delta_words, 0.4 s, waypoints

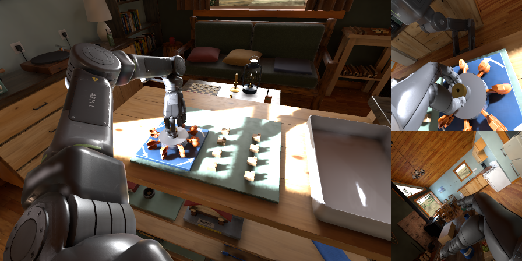R 492 -70 -124, 73 9 68, 68 -23 -70, 96, tips 15 -12 123, 21 106 124, 4 106 125, -13 107 122, -28 104 102. L -106 445 545, -1 100 1, -3 -1 100, 26, tips 16 -29 124, 24 -70 125, 6 -70 125, -10 -41 57, -22 -41 52. Base. Head 49 38. Camera 531, -3 64 77, 100 4 0

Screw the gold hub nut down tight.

R right 0 tipaway 0 L left 1 cw 7 close 15t502470488i498513497m500512496r499498498l500500499 B500500500 E500500
